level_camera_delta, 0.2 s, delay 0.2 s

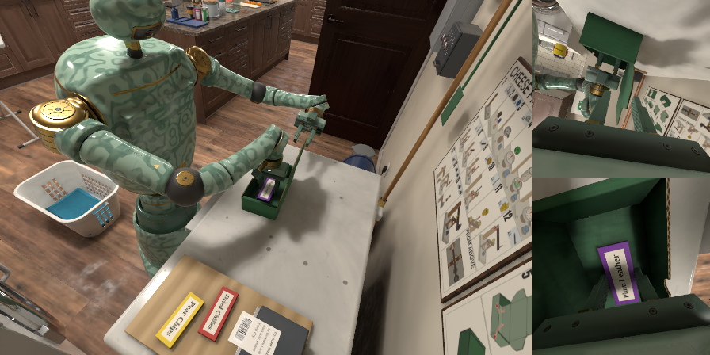R 51 629 595, -1 100 1, -94 -1 34, 44. L 168 519 738, -37 25 -89, 93 13 -35, 37. Base. Camera 656, 5 70 72, 100 -7 0

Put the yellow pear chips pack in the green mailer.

R500507501500500499514 L500500500 B500500500
